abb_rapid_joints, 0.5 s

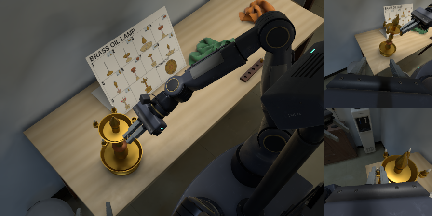R joints -20 28 19 115 56 15 83, 382 150 267, 18 81 -56, 98 -22 0, 11. L joints 5 -29 -49 123 25 62 77, 269 374 289, 69 -44 -57, -53 -85 0, 69. Torso joints 499. Base. Camera -48 428 1199, 39 -39 -84, -70 -71 0
T_ROB_R: MoveAbsJ [-20.0,28.1,19.3,114.9,56.2,15.0,83.2], vmax, fine, tool0;
T_ROB_R: g_MoveTo 10.6;
T_ROB_L: MoveAbsJ [4.9,-28.6,-48.9,122.8,25.1,61.7,76.8], vmax, fine, tool0;
T_ROB_L: g_MoveTo 69.2;
Set_torso [499.1];
Set_base [0.0,0.0,0.0];

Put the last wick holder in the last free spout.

T_ROB_R: MoveAbsJ [-20.1,27.8,19.0,114.9,56.0,15.4,83.5], vmax, fine, tool0;
T_ROB_R: g_MoveTo 25.6;
Set_base [0.0,0.1,0.0];
